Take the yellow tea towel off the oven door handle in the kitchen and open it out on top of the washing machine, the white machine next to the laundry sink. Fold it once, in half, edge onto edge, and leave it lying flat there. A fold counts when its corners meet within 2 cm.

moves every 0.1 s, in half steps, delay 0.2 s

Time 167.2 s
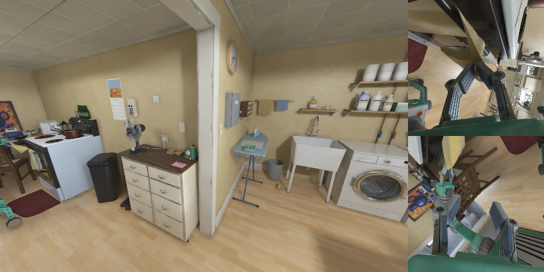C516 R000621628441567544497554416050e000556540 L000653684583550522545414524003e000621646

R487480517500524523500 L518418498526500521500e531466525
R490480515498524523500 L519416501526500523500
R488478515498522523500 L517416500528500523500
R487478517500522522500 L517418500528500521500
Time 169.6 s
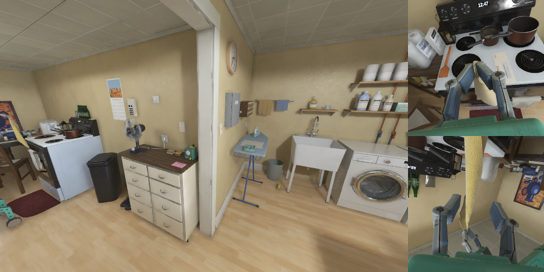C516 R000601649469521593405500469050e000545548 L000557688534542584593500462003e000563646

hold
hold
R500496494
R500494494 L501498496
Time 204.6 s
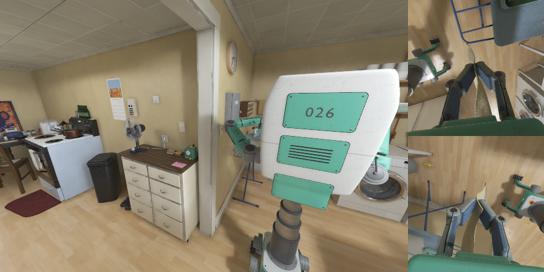C516 R767606529510598518456521413003e740517441 L649606588509598518544480587003e560563551

B569477500
B568478500
B568478500
B567479500
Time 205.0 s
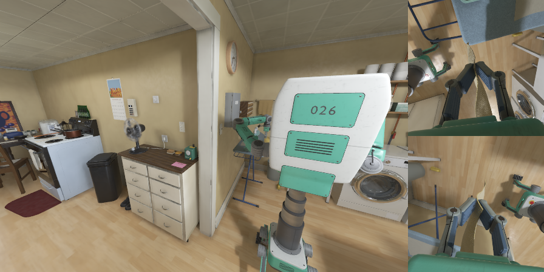C516 R792606555510598518456521413003e768517469 L675606614509598518544480587003e589564580

B564479500
B563480500
B561480500
B559481500
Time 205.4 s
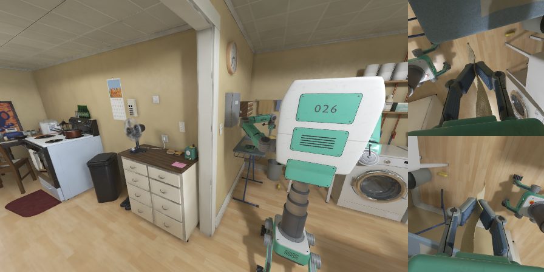C516 R811606574510598518456521413003e784517486 L694606633509598518544480587003e605564596

B556482501
B554483500
B551483500
B548484500
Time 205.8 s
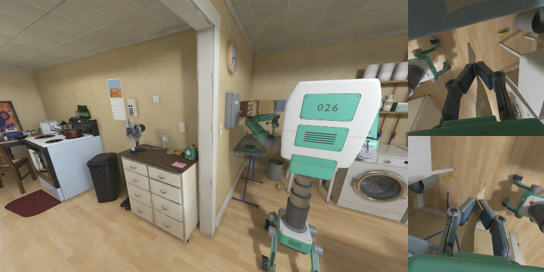C516 R830606593509598518456521412003e804516505 L712606652509598518544480587003e624564616

B545485500
B542487500
B538488500
B535489500
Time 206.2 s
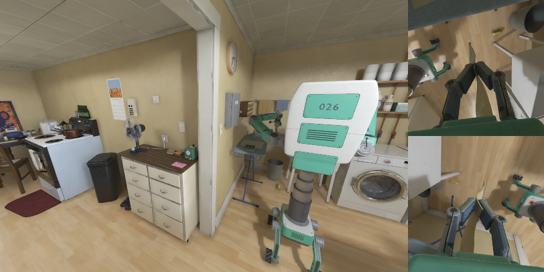C516 R846606608510598518456521413003e820516521 L728606667509598518544480587003e640564632

B532490500
B528491500
B524492500
B520493500
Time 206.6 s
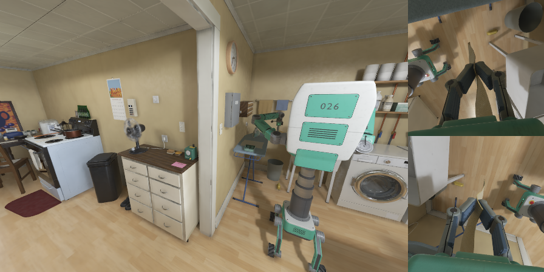C516 R856606620510598518456521413003e831516533 L739606679509598518544480587003e652564644

B516494500
B512496500
B508498500
B504499500
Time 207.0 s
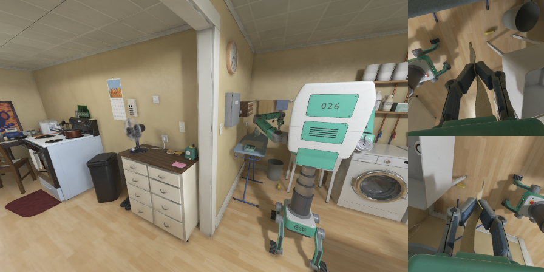C516 R863606626509598518456521413003e838516540 L745606685509598518544480587003e659564651

hold
hold
hold
hold
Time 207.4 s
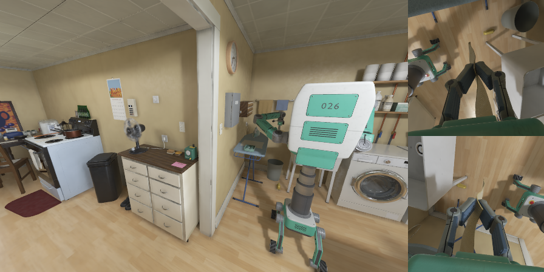C516 R864606627510598518456521413003e840516542 L746606686509598518544480587003e660564652

hold
hold
hold
hold
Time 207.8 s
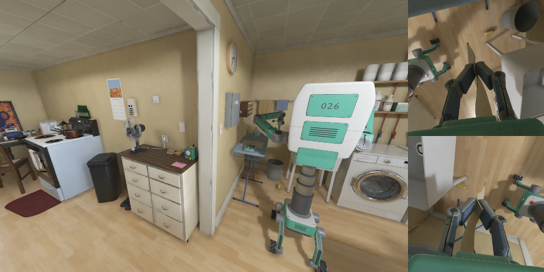C516 R864606627510598518456521413003e840517542 L746606686509598518544480587003e660564652

B501497500
B503492500
B505487500
B507483500
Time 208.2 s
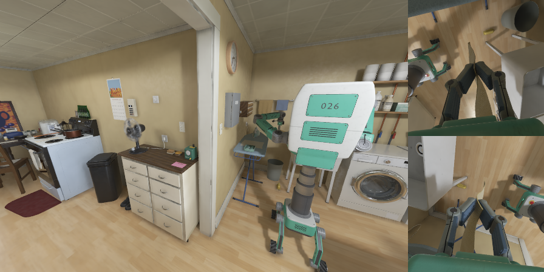C516 R864606627510598518456521413003e840517542 L746606686509598518544480587003e661564652

B509478500
B510474500
B512470500
B513466500
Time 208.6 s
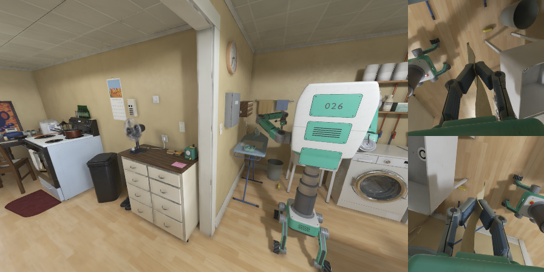C516 R873606626510598518456521413003e849517541 L756606685509598518544480587003e669563652

B515462500
B516457500
B518454501
B519451501
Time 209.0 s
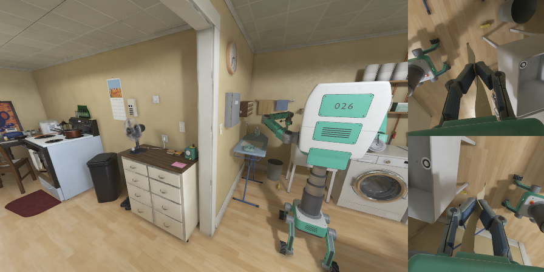C516 R890606625510598518456521413003e864517539 L772606683509598518544480587003e685563650

B520448500
B522444500
B523442500
B523440500
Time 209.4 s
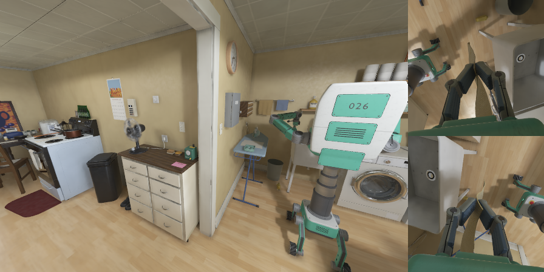C516 R914606622510598518456521412003e887517537 L796606681509598518544480587003e708563648

B524437500
B525436500
B526434500
B526433500
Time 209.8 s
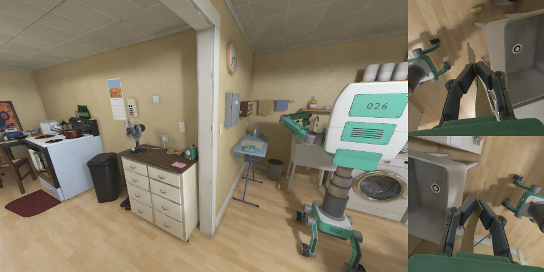C516 R943606620510598518456521412003e916517534 L825606678509598518544480587003e736563645

B526432500
B527431500
B527431501
B527432501
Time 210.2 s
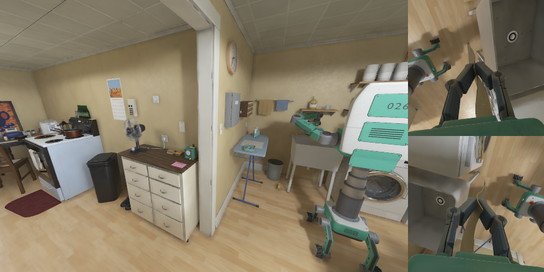C516 R975606617510598518456521412003e947517531 L857606675509598518544480587003e768563642

B526432500
B526432500
B526433500
B525436500
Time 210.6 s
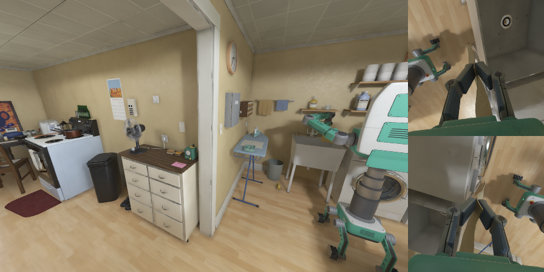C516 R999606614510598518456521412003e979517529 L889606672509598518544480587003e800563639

B524437500
B524439500
B523440500
B522444500
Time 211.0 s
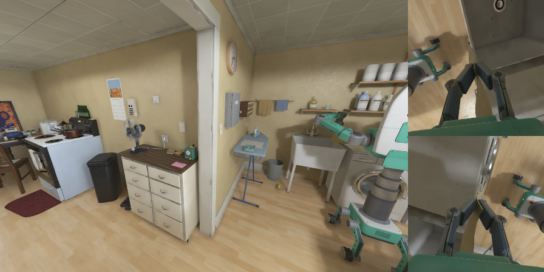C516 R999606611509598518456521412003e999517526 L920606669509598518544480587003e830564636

B521446500
B520449500
B518453501
B517457500
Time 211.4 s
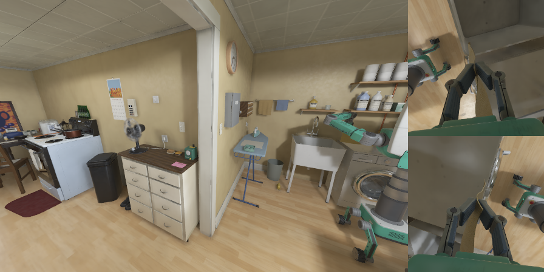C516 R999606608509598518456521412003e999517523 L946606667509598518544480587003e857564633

B516460500
B514463500
B512468500
B511472500
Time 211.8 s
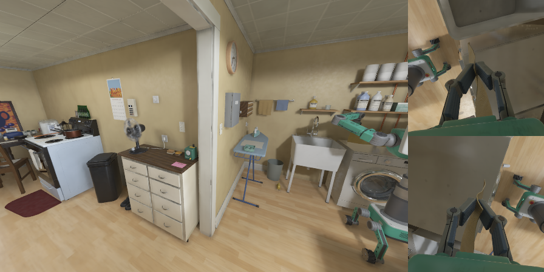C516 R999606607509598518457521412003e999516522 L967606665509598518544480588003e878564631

B509477500
B507481500
B506486500
B504490500
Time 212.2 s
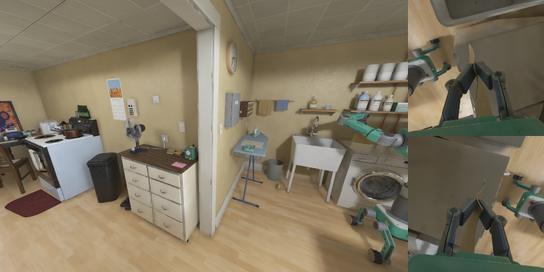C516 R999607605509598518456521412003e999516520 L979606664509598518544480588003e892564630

B502495500
hold
hold
hold
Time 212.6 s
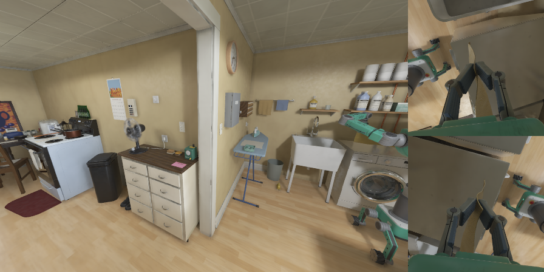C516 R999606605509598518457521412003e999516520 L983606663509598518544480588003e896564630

hold
hold
hold
hold
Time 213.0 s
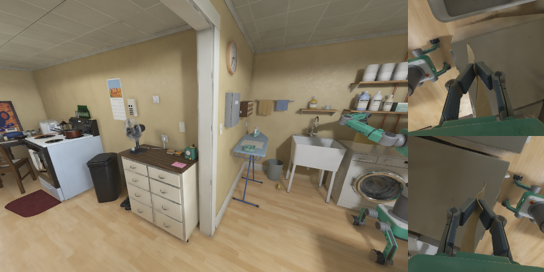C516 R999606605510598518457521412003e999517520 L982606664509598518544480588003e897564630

hold
hold
hold
hold
hold
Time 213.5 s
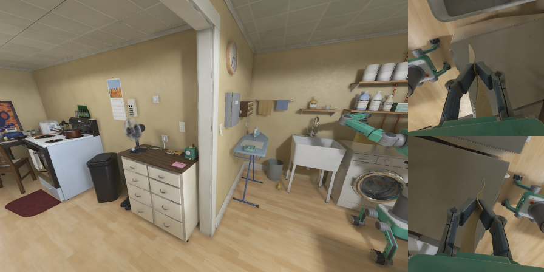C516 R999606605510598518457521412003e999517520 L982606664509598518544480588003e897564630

hold
hold
hold
hold
hold
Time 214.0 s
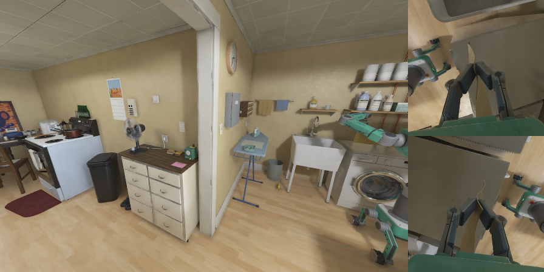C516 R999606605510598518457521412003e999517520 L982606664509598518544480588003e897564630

hold
R511502506 L510502508
R521510519498500499500 L523508519
R538520534495500496500 L540518536499500502500
R549528546495502496500 L552526550497500501500
R554530550495502496500 L556528556497500501500e578520515
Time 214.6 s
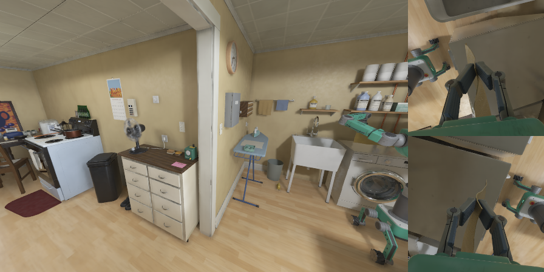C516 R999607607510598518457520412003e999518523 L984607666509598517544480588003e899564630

R554530550495500496500 L553528557e580526513
R546528548494500498500 L547528552499500502500e580528509
R538530547494502500500 L539528549497500503500
R530530546496502500500 L532528546495500502500
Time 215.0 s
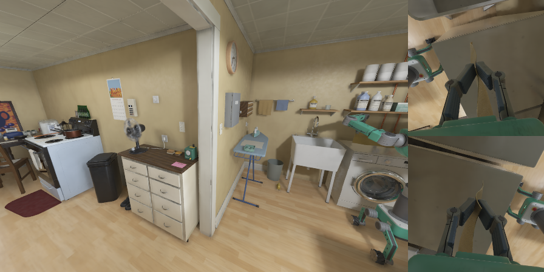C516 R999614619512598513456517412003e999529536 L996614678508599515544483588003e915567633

R523532541496500500500 L523530541495500502500
R512534524500500500500 L512534524500500500500
R503536503505500498500 L502536505505500498500
R490534477510498495500 L488536481510500495500e464520510
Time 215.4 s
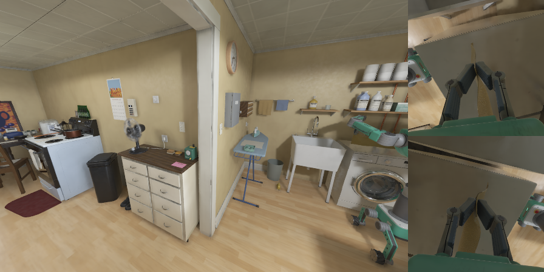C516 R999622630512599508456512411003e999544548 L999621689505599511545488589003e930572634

R478532457513498494500 L477532459514500492500e434516511
R470528444515500493500e494454466 L468530443514500490500
R466526438516500491500e488454465 L465528435514500492500
R467530436518498492500e478460473 L467530436516500491500
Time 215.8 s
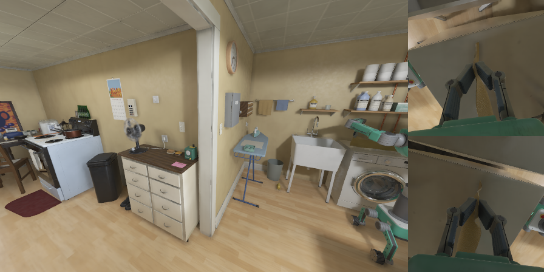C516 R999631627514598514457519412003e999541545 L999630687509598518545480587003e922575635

R470536439520498493500 L469536441519500490500
R472544444524498494500 L472544444521500489500
R474548450526498493500 L475548448524500488500
R476550450527500491500 L476550450524500488500e458530497
